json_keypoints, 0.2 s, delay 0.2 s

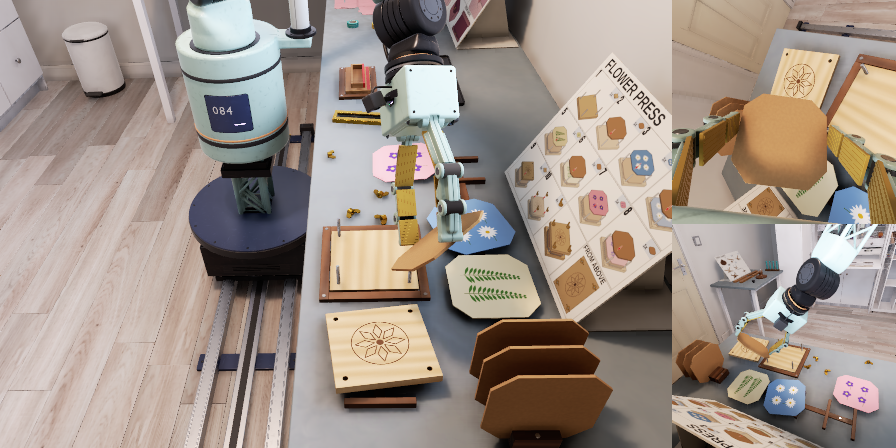R 886 467 139, 69 5 -72, -68 -28 -68, 139. Base. Camera 1473 364 674, -75 -4 -65, -2 100 -4
{"arm": {"points": [803.0, 460.4, 225.6, 940.2, 489.2, 193.0, 832.1, 444.8, 85.6]}, "base": [0.0, 0.0, 0.000]}

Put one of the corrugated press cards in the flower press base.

{"arm": {"points": [787.2, 440.5, 226.3, 911.9, 488.2, 178.8, 820.1, 404.4, 93.3]}}
